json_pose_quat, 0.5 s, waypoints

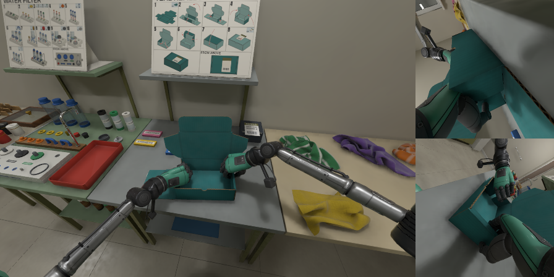R 498 -68 34, 26 1 -96, -4 100 0, 7, tips 16 38 120, 21 58 123, 4 62 123, -13 66 121, -27 68 109. L 512 141 51, 94 6 -34, -7 100 0, 0, tips 18 -36 107, 19 -50 108, 7 -45 62, -10 -43 56, -22 -42 51. Base. Head 4 38. Camera 100 5 560, 77 6 -63, 7 -100 0
{"right": {"position": [0.498, -0.068, 0.034], "rotation": [0.133, -0.020, 0.991, 0.003], "gripper": 0.007, "thumb": [0.016, 0.038, 0.120], "index": [0.021, 0.058, 0.123], "middle": [0.004, 0.062, 0.123], "ring": [-0.013, 0.066, 0.121], "little": [-0.027, 0.068, 0.109]}, "left": {"position": [0.512, 0.141, 0.051], "rotation": [0.573, -0.028, 0.819, 0.019], "gripper": 0.000, "thumb": [0.018, -0.036, 0.107], "index": [0.019, -0.050, 0.108], "middle": [0.007, -0.045, 0.062], "ring": [-0.010, -0.043, 0.056], "little": [-0.022, -0.042, 0.051]}, "base": [0.000, 0.000, 0.000], "head": [0.071, 0.656]}

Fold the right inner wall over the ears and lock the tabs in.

{"right": {"position": [0.498, -0.070, 0.041], "rotation": [0.133, -0.021, 0.991, 0.006], "gripper": 0.000, "thumb": [0.018, 0.057, 0.114], "index": [0.020, 0.046, 0.119], "middle": [0.004, 0.054, 0.122], "ring": [-0.013, 0.057, 0.121], "little": [-0.027, 0.060, 0.109]}, "left": {"position": [0.511, 0.139, 0.047], "rotation": [0.581, -0.026, 0.813, 0.018], "thumb": [0.019, -0.054, 0.095], "index": [0.023, -0.036, 0.097], "middle": [0.007, -0.046, 0.063]}}
